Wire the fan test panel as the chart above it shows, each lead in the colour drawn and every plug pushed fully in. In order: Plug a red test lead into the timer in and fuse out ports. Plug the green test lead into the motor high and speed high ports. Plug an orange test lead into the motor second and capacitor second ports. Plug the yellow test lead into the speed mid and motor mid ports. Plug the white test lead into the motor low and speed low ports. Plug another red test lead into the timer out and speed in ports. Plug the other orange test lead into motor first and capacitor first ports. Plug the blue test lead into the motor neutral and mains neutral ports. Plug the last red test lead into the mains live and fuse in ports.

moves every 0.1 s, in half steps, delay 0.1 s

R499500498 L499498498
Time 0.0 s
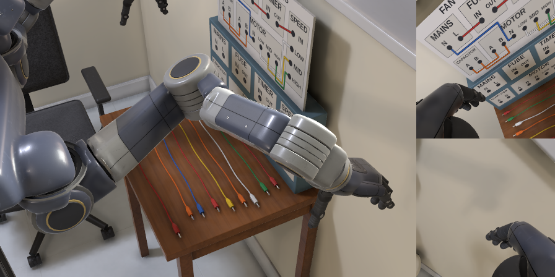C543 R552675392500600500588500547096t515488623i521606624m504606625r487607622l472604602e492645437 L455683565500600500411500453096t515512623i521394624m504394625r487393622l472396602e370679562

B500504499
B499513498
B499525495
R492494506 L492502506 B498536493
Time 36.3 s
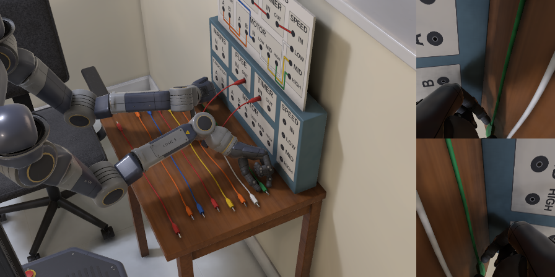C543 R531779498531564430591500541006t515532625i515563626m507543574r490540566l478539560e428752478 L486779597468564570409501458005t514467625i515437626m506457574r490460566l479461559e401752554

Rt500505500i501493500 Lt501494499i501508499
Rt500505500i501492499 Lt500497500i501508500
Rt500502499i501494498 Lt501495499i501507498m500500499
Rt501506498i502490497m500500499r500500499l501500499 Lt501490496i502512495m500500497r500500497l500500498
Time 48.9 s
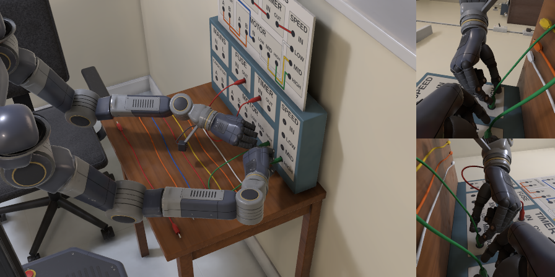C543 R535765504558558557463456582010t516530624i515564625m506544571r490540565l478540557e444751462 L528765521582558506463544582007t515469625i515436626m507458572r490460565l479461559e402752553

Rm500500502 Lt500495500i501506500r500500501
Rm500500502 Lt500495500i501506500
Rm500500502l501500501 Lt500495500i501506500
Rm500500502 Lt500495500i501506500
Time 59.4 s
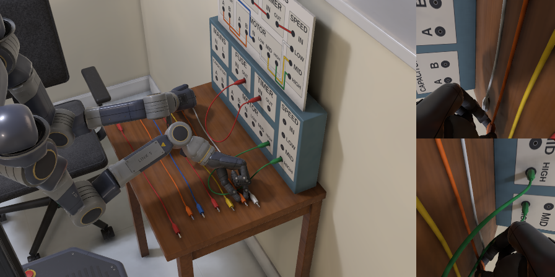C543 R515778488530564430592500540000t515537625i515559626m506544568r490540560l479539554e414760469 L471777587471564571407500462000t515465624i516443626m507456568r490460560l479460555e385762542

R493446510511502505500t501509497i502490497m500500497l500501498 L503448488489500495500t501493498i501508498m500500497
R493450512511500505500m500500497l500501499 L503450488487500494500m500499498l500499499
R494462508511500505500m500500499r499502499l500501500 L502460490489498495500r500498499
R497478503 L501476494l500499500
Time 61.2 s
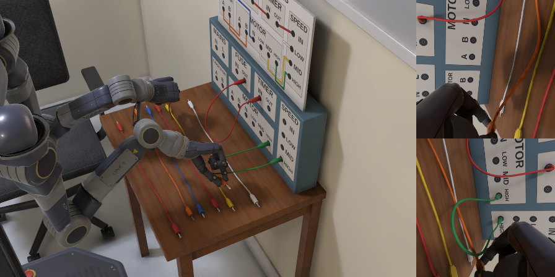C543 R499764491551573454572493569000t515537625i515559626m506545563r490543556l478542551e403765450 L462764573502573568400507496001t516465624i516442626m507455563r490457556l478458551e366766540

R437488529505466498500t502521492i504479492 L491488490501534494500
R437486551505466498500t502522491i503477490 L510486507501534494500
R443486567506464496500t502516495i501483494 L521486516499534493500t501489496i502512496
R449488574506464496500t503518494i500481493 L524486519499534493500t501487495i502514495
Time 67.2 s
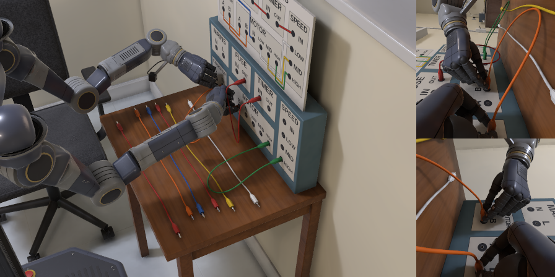C543 R513764564567561542467474591000t513537625i516557626m506545563r490543556l478542550e428752478 L501764591578562507470527591000t517463624i516442626m507455562r489457556l478458551e399749566

R518502499 L513500510
R517502501 L514500508
R516502503 L511500505t499482493
R513502501
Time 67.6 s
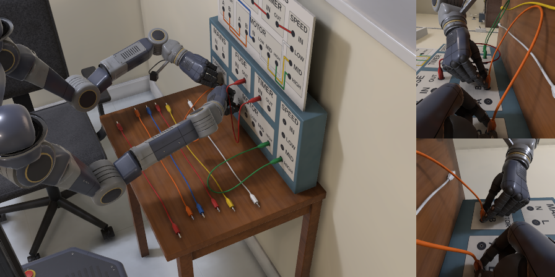C543 R514763564567561542466474591000t515537625i516557626m506545563r490543556l478542550e429751479 L502764592578562507470527591000t517463624i516442626m507455562r489457556l478458551e399748567

hold
hold
R508502497t502521492i503481492m500500501r500500501l500500501 L507500503t499491497i502512496
R504502495t502510496i502491496m500500502r500499502l501498502 L504500502t499500500i500501500
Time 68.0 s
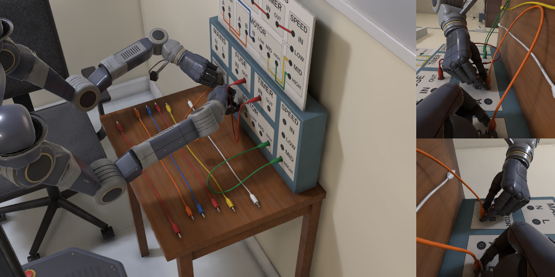C543 R514763564567561542467474591000t515537625i516557626m506545563r490543556l478542550e429751479 L502764592578562507470527591000t517463624i516442626m507455562r489457556l478458551e400748567

R494504493499496502500t501497499i500502499m500499506r500499505l501497505 L493502495503494499500t500501500i500499500
R484506491499492502500t500492500i499506500m500499506r500498505l501498508 L483502488502488501500t500503500i500498500
R472506488499490502500t501492500i499506500r500499504 L473502482500486500500t501504500i500497499
R469500487499490502500t501494500m500500502 L469500480501488498500t500505500i499495499m500500502r500501502l500501501
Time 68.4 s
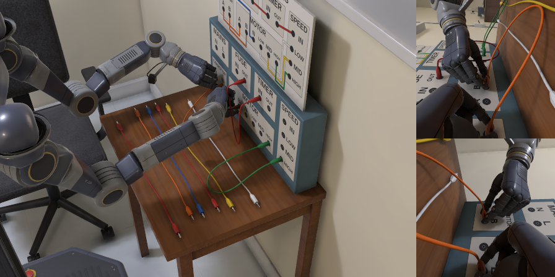C543 R512765563565562545463474589008t515531625i515563626m507544569r490541562l479539558e427753477 L500765590577562514463526589005t517467624i516439626m507455562r489457556l478458551e395753562

R478496490t500498500m500500502r500500502 L478498486t499504500i499496499m500503504r501504504l501502505
Ri500499500m500500502r500500502 L492498494500498500500t498502500i499498499m500501507r500501505l501501503
Ri500499500m500500502r500500502 Li500501500m500500504r500501503l501501505
Rm500500502r500500502 Lm500500503r500499505l501501504
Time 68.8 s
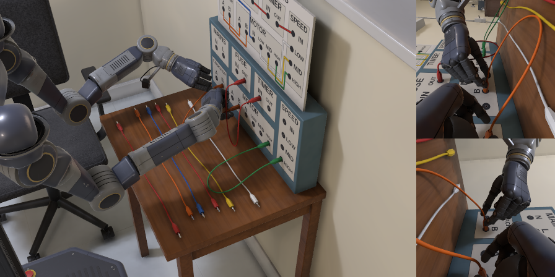C543 R509765562563562546461474588010t515529625i515564626m507544571r490541564l478539559e426754476 L497764589577562516460526588009t516470624i515435625m507457568r490459560l478459555e392756560

R499498497 Lm499499504
Rt500499500i500501500m499500502r500499501 Lt500502501i500499500l500501502
R497492497r500499501 L496492498m500499503r500500502l500500501
R495484491 L494484499t500501500m500500502l500500501
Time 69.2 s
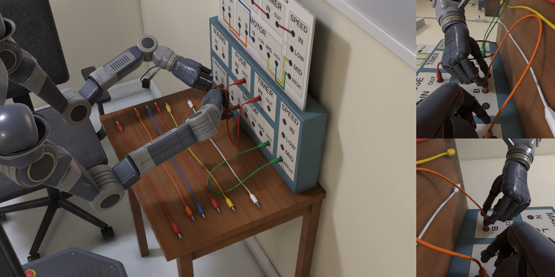C543 R509764562563562546461474588011t515529625i515564626m506544573r490540565l479539559e426754476 L497764589577562516460526588011t515471624i516435626m506456572r490459564l479461559e392756560

R483470484 L479472498r500501501
R467462475 L462462492m500500502r500501501
R453466469 L445464485m500500501
R443474466 L436474477
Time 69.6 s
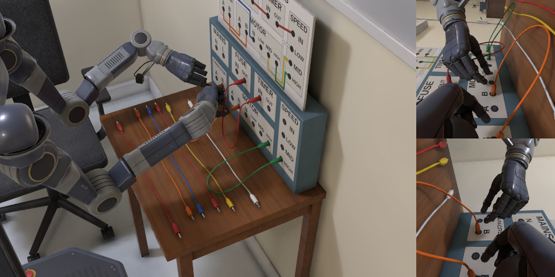C543 R503757557563562547461474588011t515528625i515565626m506544574r490540566l479539559e423757473 L489757588577562516460526588011t515472624i516434626m506456574r490460566l479461559e388758559

R436484468 L434484471
R435492470 L437492470
R446496474 L445496476
R460496483 L460496483
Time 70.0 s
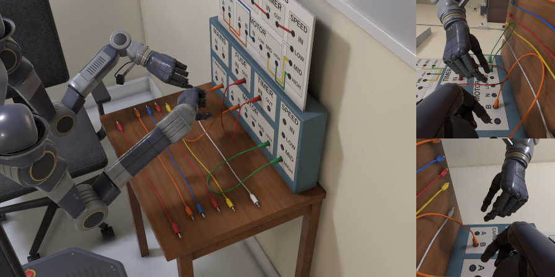C543 R491755551563562546461474588011t515528625i515565626m506544574r490540566l479539559e416761466 L477755582577562516460526588011t515472624i516434626m506456574r490460566l479461559e381761554

R478498490 L479498489
hold
hold
R501500498
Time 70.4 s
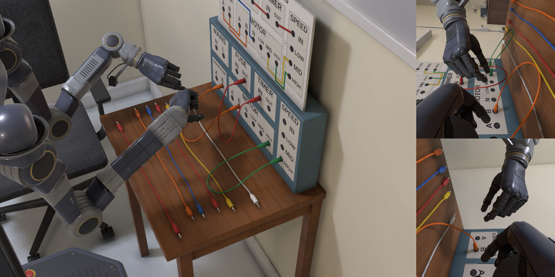C543 R487755550563562546461474588011t515528625i515565626m506544574r490540566l479539559e413762462 L473755581577562516460526588011t515472624i516434626m506456574r490460566l479461559e377763551

hold
hold
hold
hold
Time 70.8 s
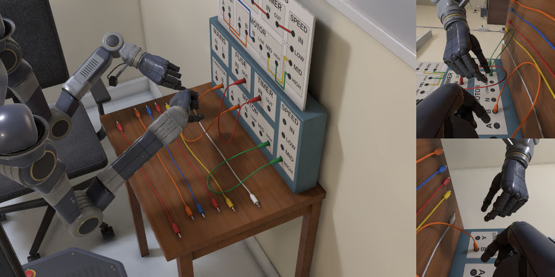C543 R487755549563562546461474588011t515528625i515565626m506544574r490540566l479539559e413762462 L473755581577562516460526588011t515472624i516434626m506456574r490460566l479461559e377763551

hold
hold
R489496495499508502500 L493496495499492502500
R477494492497518503500 L487494490500482504500
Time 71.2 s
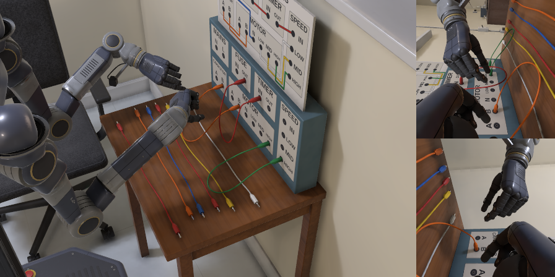C543 R486755549564563545463474589011t515528625i515565626m506544574r490540566l479539559e412763462 L473755581576562518458526587011t515472624i516434626m506456574r490460566l479461559e376763551

R465492489497528503500 L482492486501472507500
R461490485496534505500 L480490485501466507500
R460488483494536504500 L480490485499464506500
R462490477494538504500 L481494488499462506500
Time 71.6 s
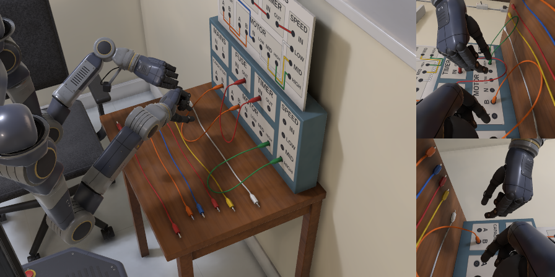C543 R479753546570566526486477596011t515528625i515565626m506544574r490540566l479539559e407764458 L468753578566566535437523574011t515472624i516434626m506456574r490460566l479461559e369765544

R468492458496538505500 L486500492501462507500
R474492439496538505500 L491504496501464507500
R486496426493538506500 L494508498501464507500
R497500420493538506500 L497512501501462507500
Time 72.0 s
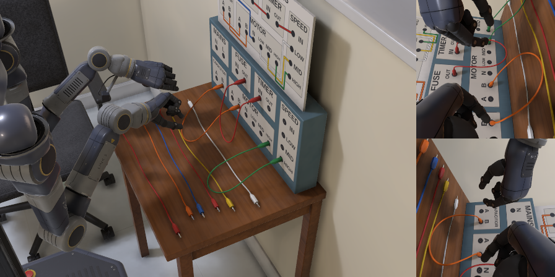C543 R473752533572569503514481597012t515528625i515565626m506544574r490540566l479539559e403765452 L466754578550570552418519554011t515472624i516434626m506456574r490460566l479461559e364766540

R511506424493538506500 L498512504499462506500
R520510428493538506500 L498514504499464506500
R524512430493538506500 L498514504500464509500
R526510430493538506500 L498514504500462509500
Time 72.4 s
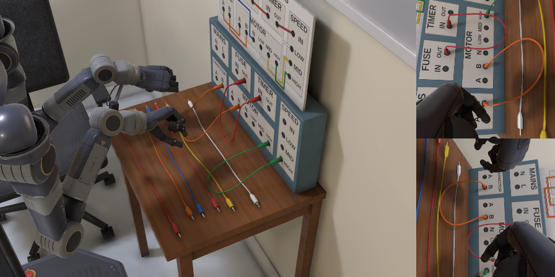C543 R477754516567572480542486590012t515528625i515565626m506544574r490540566l479539559e402765449 L465758580529572563405514529011t515472624i516434626m506456574r490460566l479461559e364766540

R528510431493538506500e496500509 L498512506501462507500
R529512432494538504500e495500511 L498512506501464507500
R530514435494536504500 L498512506499462506500
R539514436493536506500 L498514506499462506500
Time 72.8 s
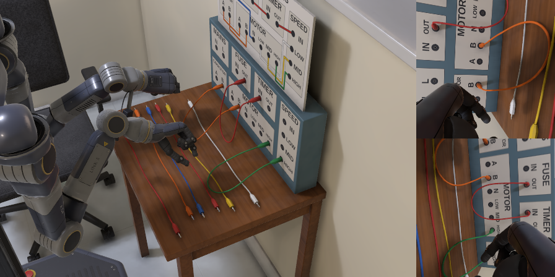C543 R483757500555573459566491575012t515528625i515565626m506544574r490540566l479539559e402765451 L464761581507573568400509500011t515472624i516434626m506456574r490460566l479461559e370765542

R550518441493538506500 L499514506500464509500
R561522446494538504500 L499514506500464509500
R572526455494534504500 L499514506501464507500
R580528465496532505500 L498512506501468507500
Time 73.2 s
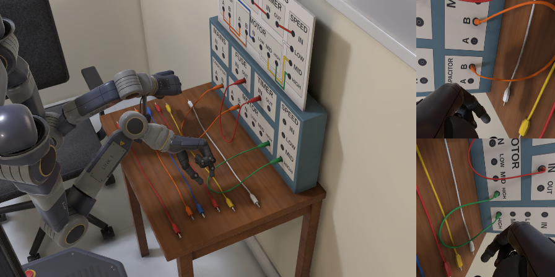C543 R494761489540573444583497556012t515528625i515565626m506544574r490540566l479539559e404764457 L463764583486573567403503476011t515472624i516434626m506456574r490460566l479461559e376764542

R569524476497524503500 L498508504500476504500
R548516484497516501500 L498504504499484502500
R524508491498508499500 L497502501499492502500
hold
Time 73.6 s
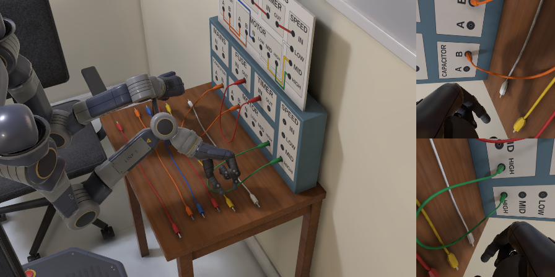C543 R508766484528572436591501541012t515528625i515565626m506544574r490540566l479539559e411761468 L463766584472572564408500460011t515472624i516434626m506456574r490460566l479461559e383762542

hold
hold
R499498502
hold
R499510502498502499500 L498510499504502502500
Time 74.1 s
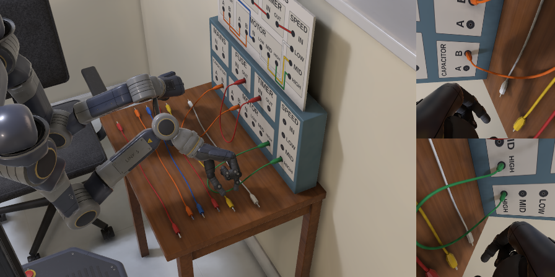C543 R508766484528572436591500541012t515528625i515565626m506544574r490540566l479539559e411761468 L463766584472572564408500460011t515472624i516434626m506456574r490460566l479461559e383762542

R497530501491504496500 L497530497509506504500
R497546503487506494500 L498546495513508506500
R498550504490506493500 L498550495514508504500
R499544502493504495500 L500544496508506501500
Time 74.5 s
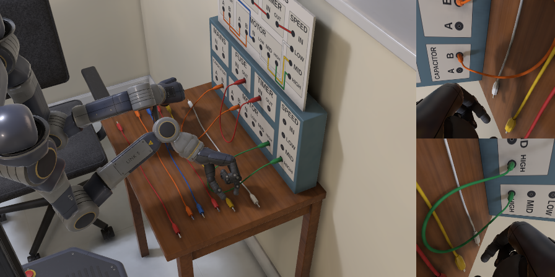C543 R507772484528567432592501538012t515528625i515565626m506544574r490540566l479539559e410762466 L462772583473567569407500463011t515472624i516434626m506456574r490460566l479461559e380763542

R498536499496502498500 L499536497504504502500
R498524499 L498524499
R498510499
L498504499
